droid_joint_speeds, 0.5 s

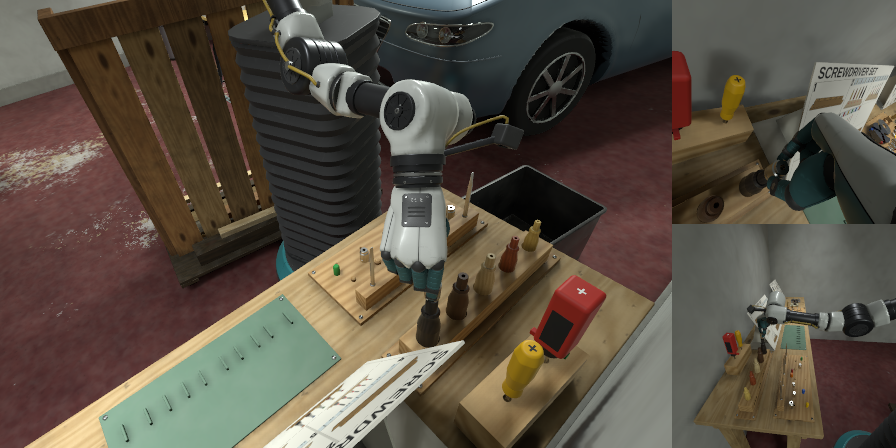R joints 45 30 49 -6 -71 58, 566 -599 175, 11 4 -99, 30 -95 0, 9, tips 16 29 124, 15 60 126, 6 45 62, -10 43 56, -22 42 51. Torso joints 432. Base. Camera 654 -923 598, -43 60 -68, 85 51 -9

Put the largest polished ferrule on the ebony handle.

[0.00, -0.02, -0.07, -0.02, 0.07, 0.02, 1.00, 0.000, 0.000, 0.000, 0.000, 0.000, 0.000, 0.000, 0.000, 0.000, 0.000, 0.000, 0.000, 0.000, 0.000, 0.000, 0.000, 0.000, 0.000, 0.000]
